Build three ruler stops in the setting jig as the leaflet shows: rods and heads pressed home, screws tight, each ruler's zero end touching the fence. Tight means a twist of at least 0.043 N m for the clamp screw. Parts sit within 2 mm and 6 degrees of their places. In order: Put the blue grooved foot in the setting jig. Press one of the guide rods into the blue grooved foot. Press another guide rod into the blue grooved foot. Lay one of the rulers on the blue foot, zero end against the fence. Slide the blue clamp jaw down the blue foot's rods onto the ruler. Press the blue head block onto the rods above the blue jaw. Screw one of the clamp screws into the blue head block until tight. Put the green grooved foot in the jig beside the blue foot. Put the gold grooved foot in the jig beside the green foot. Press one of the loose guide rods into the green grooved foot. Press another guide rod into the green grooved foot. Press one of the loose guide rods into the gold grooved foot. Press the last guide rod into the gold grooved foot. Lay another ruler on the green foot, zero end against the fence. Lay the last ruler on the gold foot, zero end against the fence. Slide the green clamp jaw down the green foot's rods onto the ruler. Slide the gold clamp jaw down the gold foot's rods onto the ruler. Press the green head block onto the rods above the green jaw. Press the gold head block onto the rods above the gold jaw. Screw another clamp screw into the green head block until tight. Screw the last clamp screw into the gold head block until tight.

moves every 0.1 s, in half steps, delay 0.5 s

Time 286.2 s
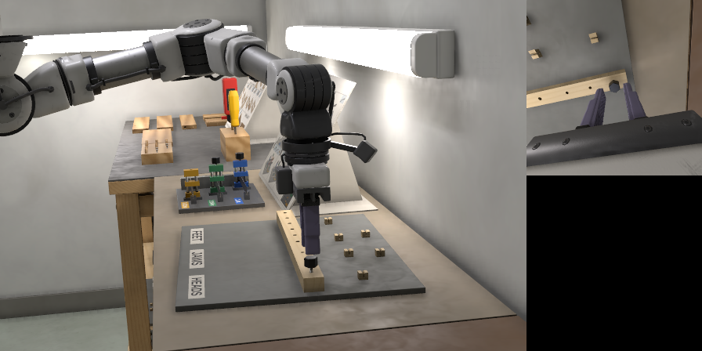C512 R512584514500600500509500400030e470511592

R500500500500500500470
hold
hold
hold
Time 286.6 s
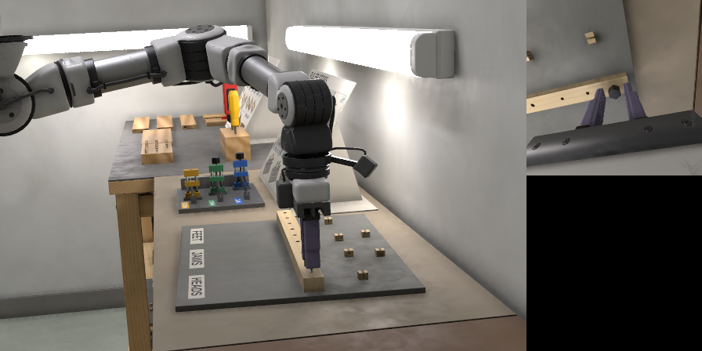C512 R512588514500600500508500400030e470514592

hold
hold
hold
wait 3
R500478500
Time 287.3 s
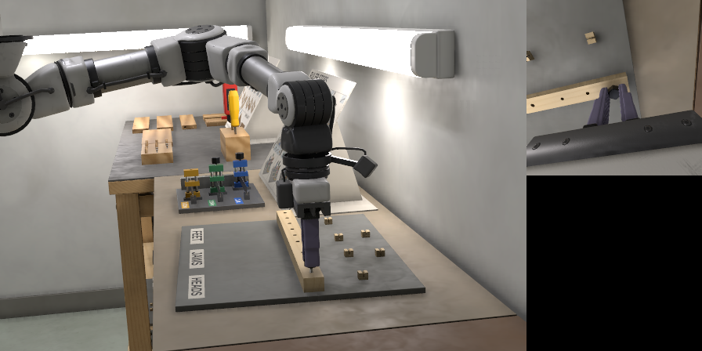C512 R512588514500600500508500400016e470514592

R499458502
R498454503500498500500
R494466511500494500500
R486476532500482500500
R477482558500468500500
R467484580500456500500
R460486593500450503500e450480583
R457488598500448503500
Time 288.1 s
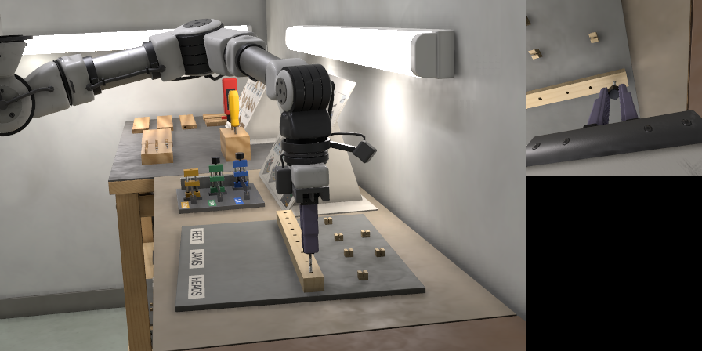C512 R511582514500600500508500400016e469511593

R457490598500448503500
R458490599500448500500
R458492599500448500500
R458492599502448501500e424496575
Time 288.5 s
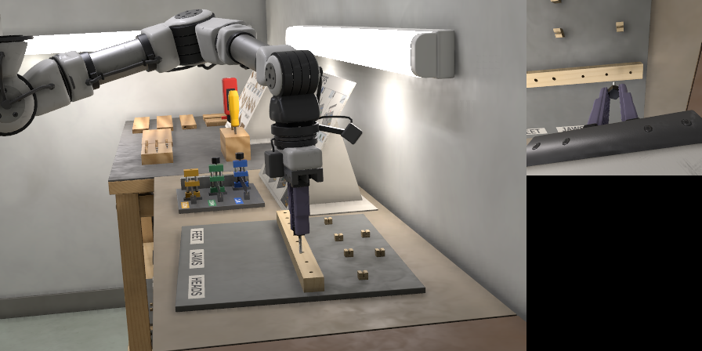C512 R507578524501600500528500404016e464506602

R458490599500446503500e424518575
R458492599500446503500
R458492599502448501500
R457490598502448501500
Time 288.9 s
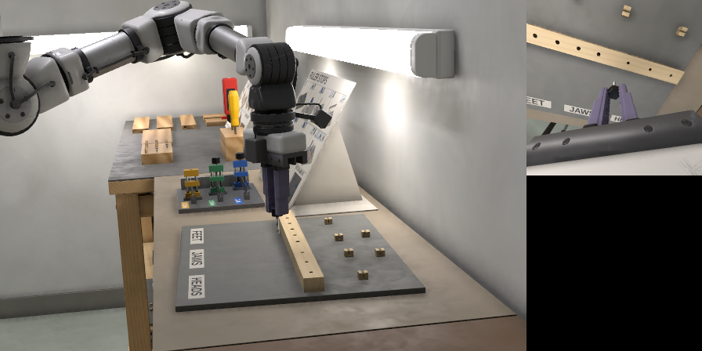C512 R499576544500600500560500420016e452502619

R457490598500448500500e404492545
R458492599500448500500e404520548
R458492599502448501500e408528543
R458490599502446501500e406510532
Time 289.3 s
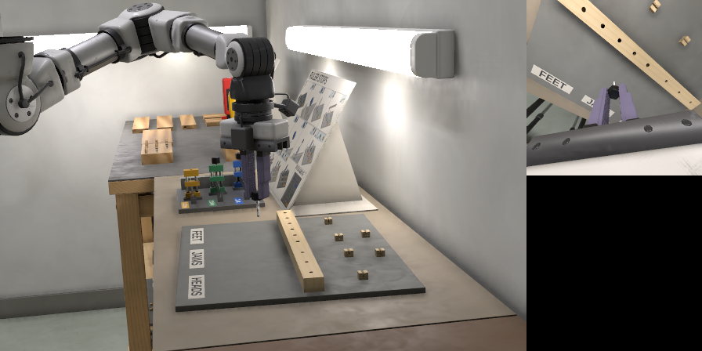C512 R491574564500600500585500448016e436502635

R458490599502448501500e404492521
R458492599500448500500
R458492599500448500500
R458492599502446501500
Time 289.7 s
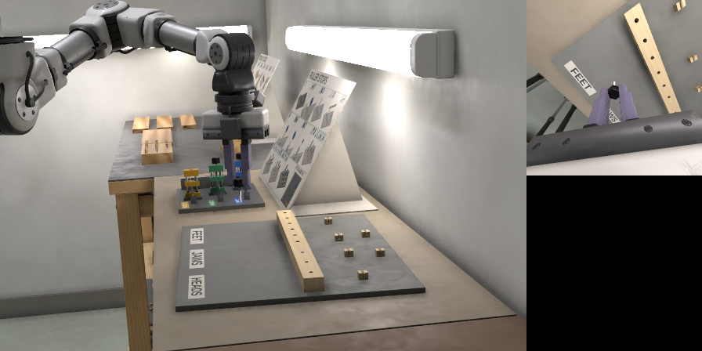C512 R482572584500600500598500482016e417501645

R458490599502448501500
R458492599502448501500
R458492599500448500500
R458492599500448500500
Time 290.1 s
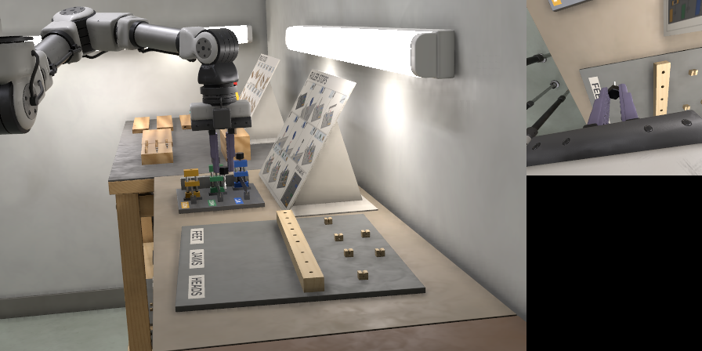C512 R474570604500600500598500519016e398502650

R458492599500448500500e443498490
R459496597502448501500e452500491
R461502591502450501500e460504493
R468508573502460501500e472502494
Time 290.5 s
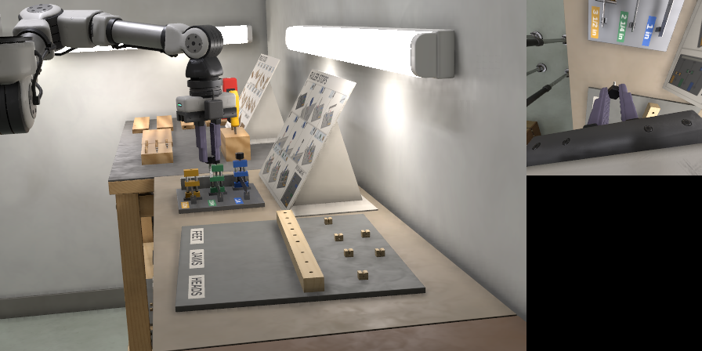C512 R466569624499600500585500553016e381500650

R477512550502470501500
R490510527502484501500
hold
hold
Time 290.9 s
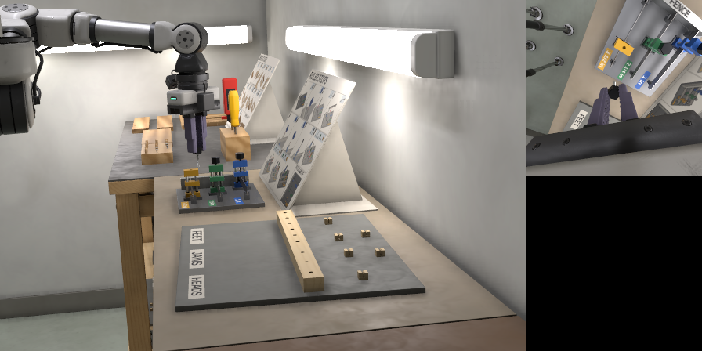C512 R458567644499600500560501580016e369499649

hold
R500506500498500499500
R502512501497500500500
R502516501
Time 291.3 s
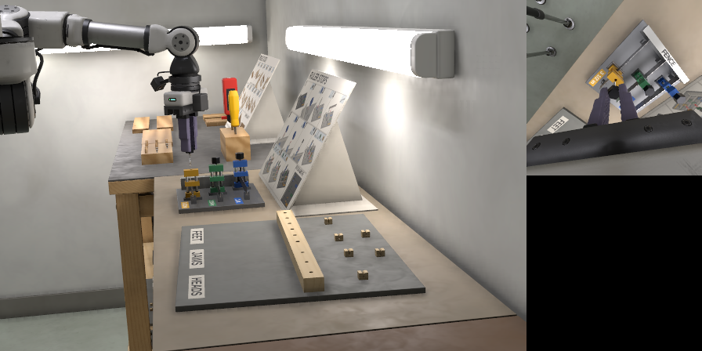C512 R453569656498600500541500591016e365500648

R500514500
R498510499
hold
hold
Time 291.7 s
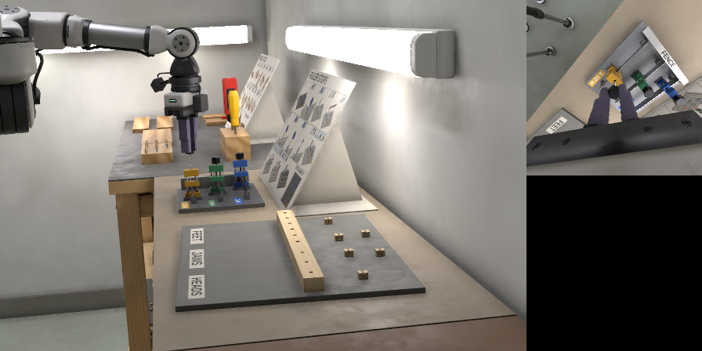C512 R453570656499600500540501591016e365500648

hold
R500508500500502500509
R500518500
R500522500
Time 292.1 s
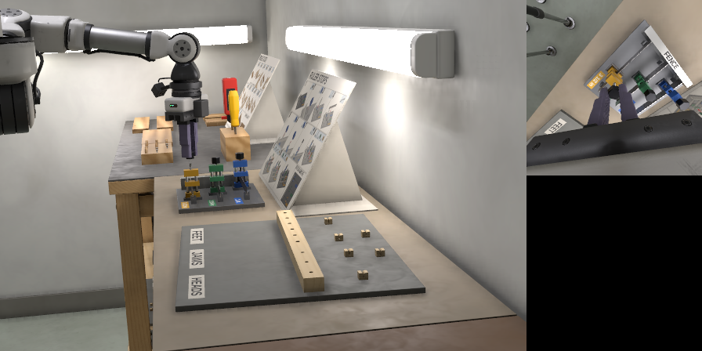C512 R453572656498600499540501591016e365501649

R500520500
R500512500500500500509
hold
R500502500500500500509
hold
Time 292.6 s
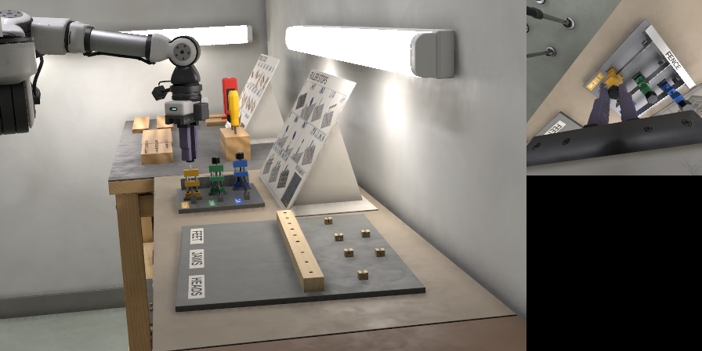C512 R453575656498600499541501591016e365502649

hold
hold
hold
R500502500500516500500
R500502500498536499500
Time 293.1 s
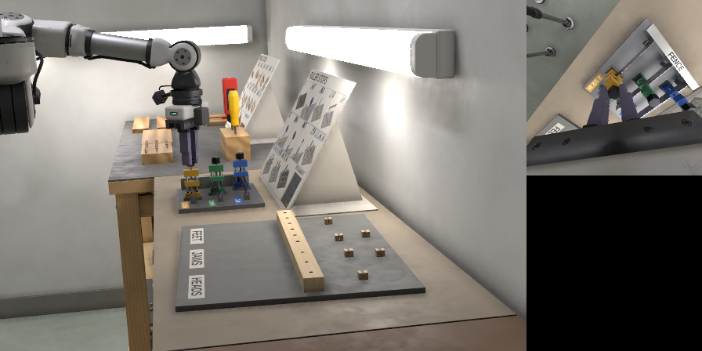C512 R453577656498600499541501591017e366503649

R500502500498570499500
R500502500498598499500
R500500500498614499500
R500500500498618499500e495530506
R500500500498618499500
R500500500498618499500
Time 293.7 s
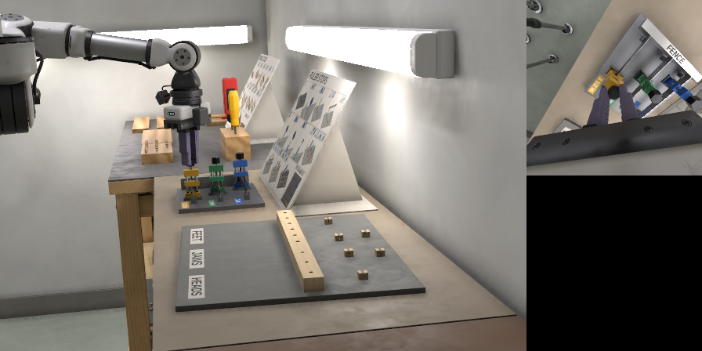C512 R453577656498600499555502583017e365504650

R500500500500618500500
R500500500500618500500
R500500500498616499500
R500500500498616499500
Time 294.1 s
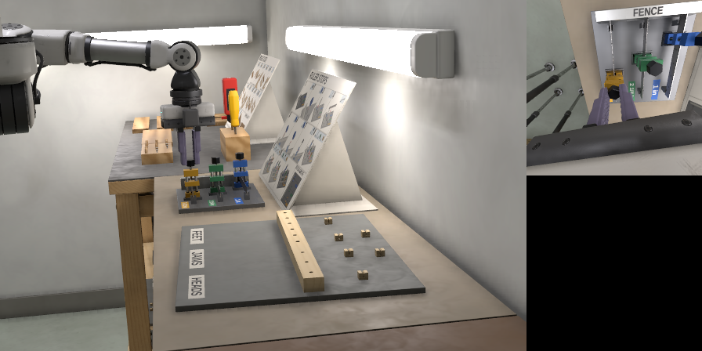C512 R453577656498600499598502520017e365509651

R500500500498616499500
R500500500498618499500e498524503
R500500500497618500500
R500500500497618500500
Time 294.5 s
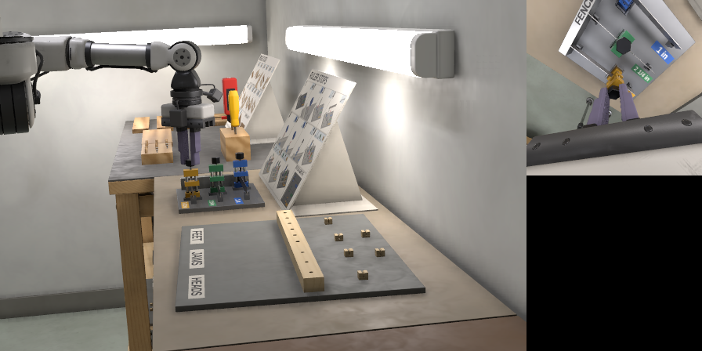C512 R453577656498600500581501442017e364513652

R500500500498618499500
R500500500498616499500
R500500500498616499500
R500500500498618499500
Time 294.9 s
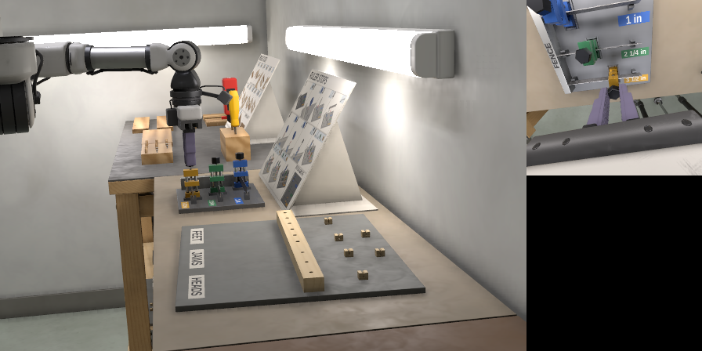C512 R453577656498600499514500401017e364517652

R500500500498618499500
R500500500498618499500
R500500500497618500500e503518502
R500500500500618500500
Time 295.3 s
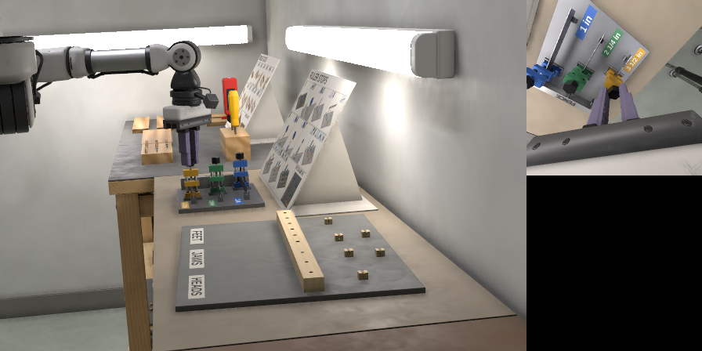C512 R453577656498600499437498422017e364520652

R500500500500616500500
R500498500498612499500
R500498500497588500500
R500500500500560500500
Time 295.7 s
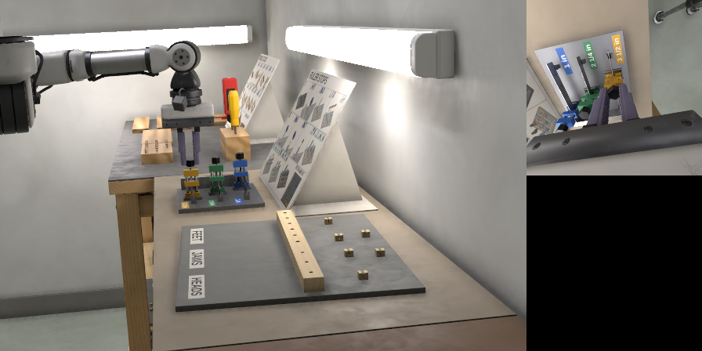C512 R453577656498600499400498493017e364522653

R500500500500530500500
hold
hold
R500500500500500500500
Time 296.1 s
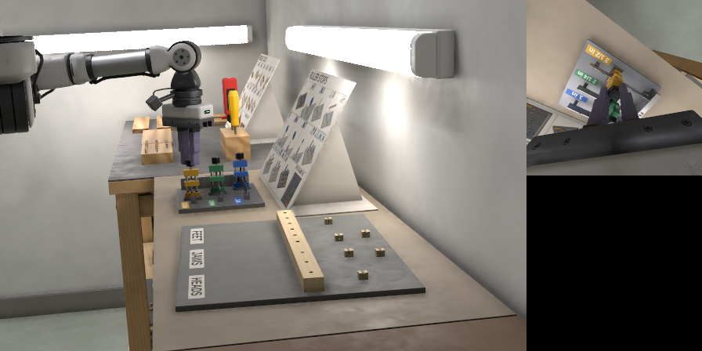C512 R453577656498600499425499566017e364525653

hold
R500500500500500500510
R500500500500500500505
hold
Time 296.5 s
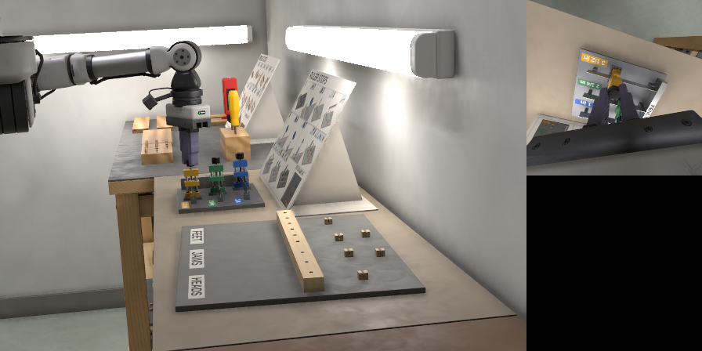C512 R453577656498600499439500579017e365525653

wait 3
R500500500501492498500
R500500500502476497500
R500500500502448497500
R500500500501414498500
R500502500500390500500
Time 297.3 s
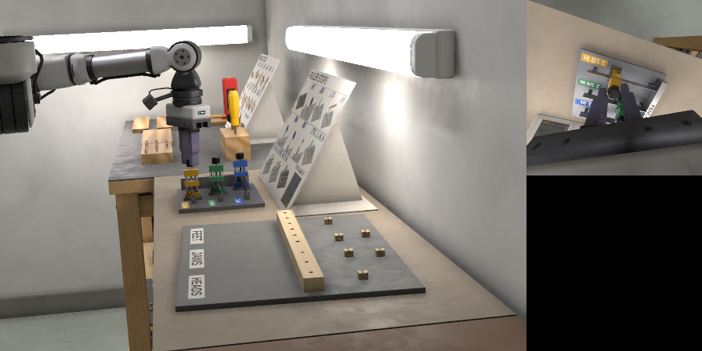C512 R453577656498600499439500579022e365525653

R500500500500382500500
R500500500500382500500e500498500
R500500500500382500500
R500500500500382500500
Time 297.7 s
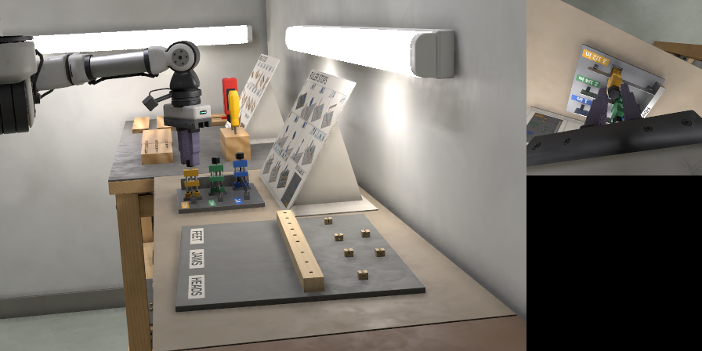C512 R453577656499600500426500567022e364525653

R500500500500382500500
R501500498500382500500
R500500500500382500500
R500500500501382498500
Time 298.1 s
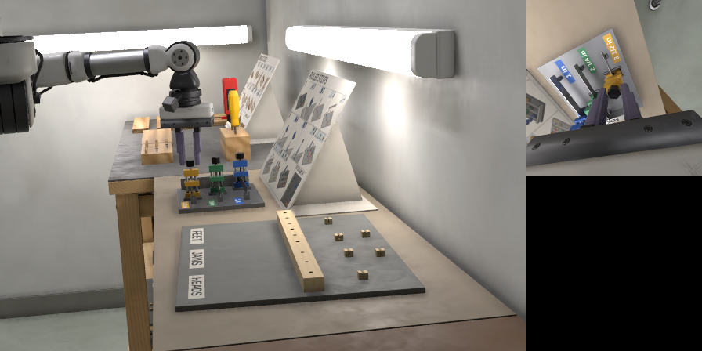C512 R453577656499600500400499495022e364523653

R500500500501382498500
R500500500500382500500
R500500500500382500500
R500500500500382500500
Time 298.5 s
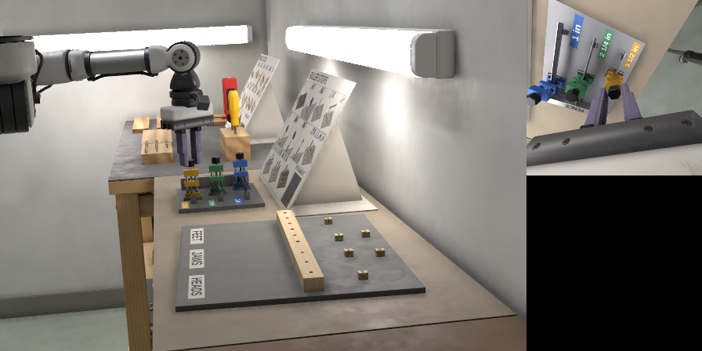C512 R453577656499600500435499424022e364521653

R500500500501382498500e497490498
R500500500501382498500
R498500499500382500500
R498500499500382500500
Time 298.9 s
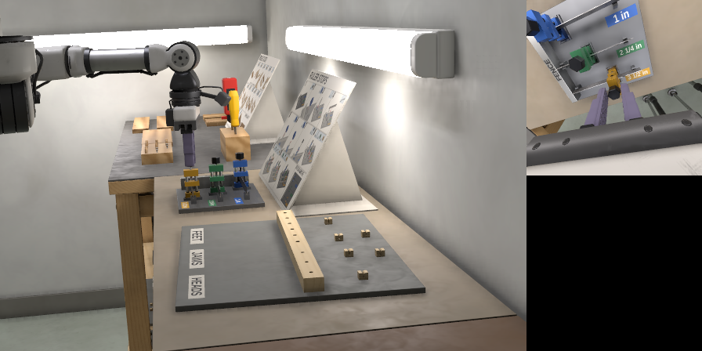C512 R453577656499600500512500401022e364518652

R500500500500382500500
R500500500500382500500e504486498
R500500500500382500500
R500500500500382500500
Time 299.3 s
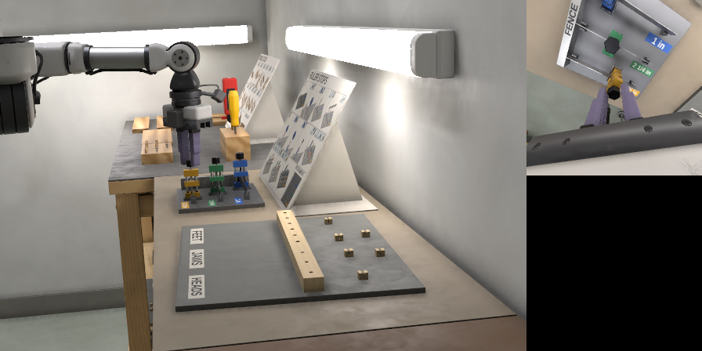C512 R453577656499600500581501441022e363516652

R500500500500382500500
R500500500500396500500
R500500500500424500500
R500500500500456500500
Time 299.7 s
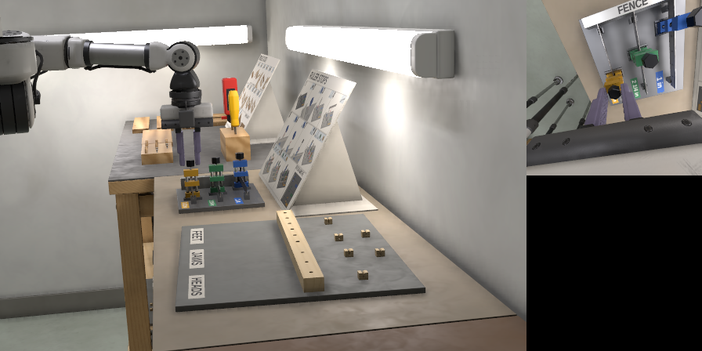C512 R453577656499600500598501519022e364512651

hold
hold
hold
R500498500500500500497
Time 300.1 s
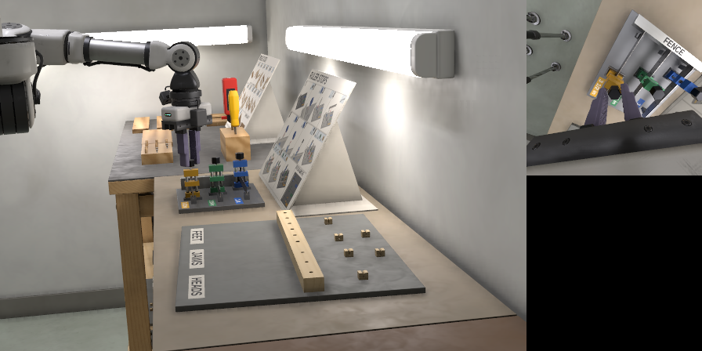C512 R453577656499600500555501583022e364508650

R500500500500500500496
R500500500
hold
hold
R500500500500500500497
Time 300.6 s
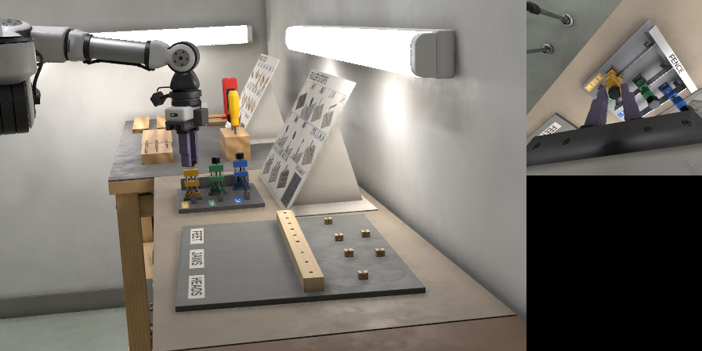C512 R453577656499600500538501593022e364507650

hold
hold
R500500500500508500500
R500500500500524500500
R500500500500554500496e495518504
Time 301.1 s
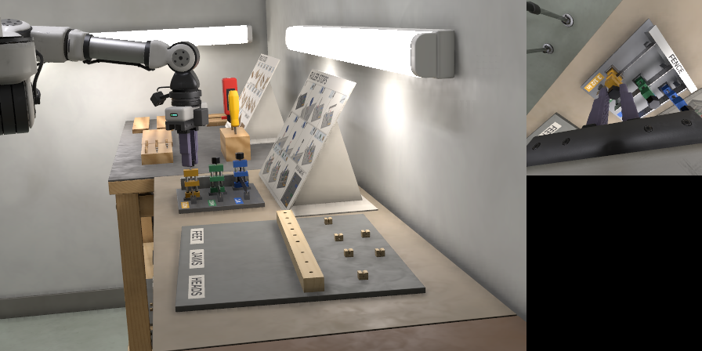C512 R453577656499600500538501593018e364506650

R500500500500586500509
R500500500500608500500
R500500500500616500500
R500500500500618500500
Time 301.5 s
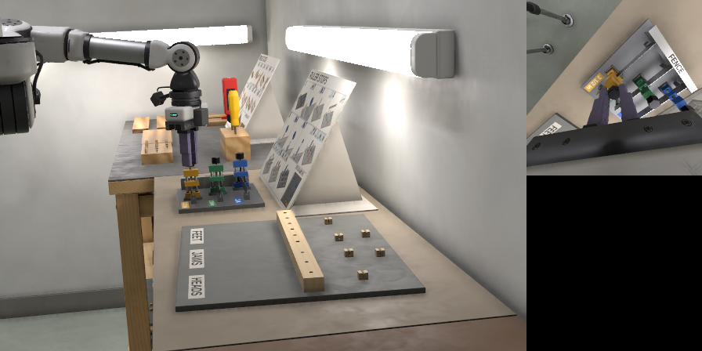C512 R453577656499600500539501592017e364507650

R500500500500618500500
R500500500500618500500
R500500500500618500500
R500500500500618500500e498524503
